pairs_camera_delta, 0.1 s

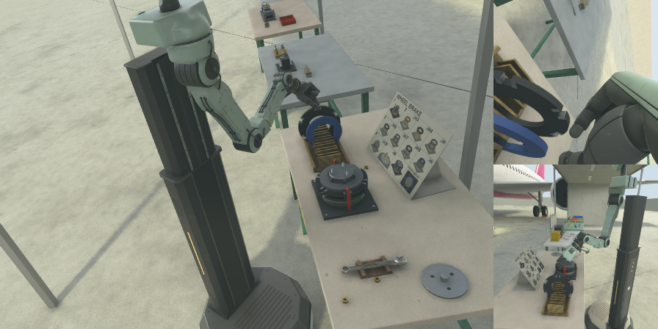R 334 -285 1890, 74 61 28, 16 -57 81, 10, tips 20 35 149, 21 77 150, 8 52 90, -13 48 80. Base. Camera 1156, -19 -81 -56

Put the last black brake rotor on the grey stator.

position x=+1 y=-18 z=+28 rotation rx=+0.2 ry=-7.0 rz=-6.1 grip=+1 thumb thumb_x=+1 thumb_y=+0 thumb_z=+0 index index_x=+0 index_y=+0 index_z=+0 middle middle_x=+0 middle_y=+0 middle_z=+0 ring ring_x=+0 ring_y=+0 ring_z=+0 | base forward=+0 left=+0 turn_left=+0.0
